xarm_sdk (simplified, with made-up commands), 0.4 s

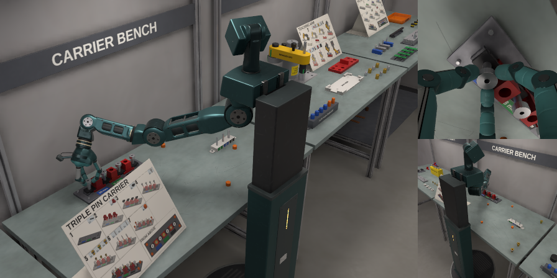R 516 427 73, 1 0 -100, 38 -92 0, 25, tips 0 -20 151, 17 10 150, -18 11 151. Base. Camera -882 1165 1174, 59 -62 -52, -73 -69 -1
arm.set_servo_cartesian([516.1, 427.2, 72.8, 180.0, -0.3, 22.5])
arm.set_gripper_position(141)
arm.move_thumb(0.0, -20.3, 150.8)
arm.move_index(17.4, 10.0, 150.5)
arm.move_middle(-18.5, 10.7, 150.9)
base.move(0.0, 0.0, 0.0)

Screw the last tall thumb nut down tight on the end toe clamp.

arm.set_servo_cartesian([516.0, 426.6, 70.8, 179.9, -0.1, 31.2])
arm.set_gripper_position(34)
arm.move_thumb(0.0, -6.8, 145.3)
arm.move_index(1.0, 0.5, 142.0)
arm.move_middle(-0.9, 0.3, 141.8)
base.move(-0.1, 0.0, 0.0)
